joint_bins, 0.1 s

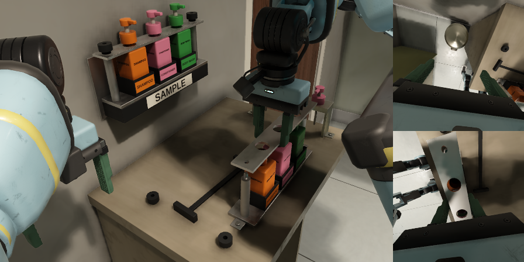R joints 145 22 -97 117 -70 83 3, 389 -44 945, 0 0 -100, 100 -1 0, 45. L joints 140 56 -92 99 102 -101 44, 518 322 978, 0 0 -100, 0 -100 0, 110. Torso joints 329. Base. Camera 162 465 1309, 54 -65 -54, -79 -61 -6

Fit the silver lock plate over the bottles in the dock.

126 128 127 129 126 127 129 90 128 128 128 128 128 128 128 255 128 128 128 128
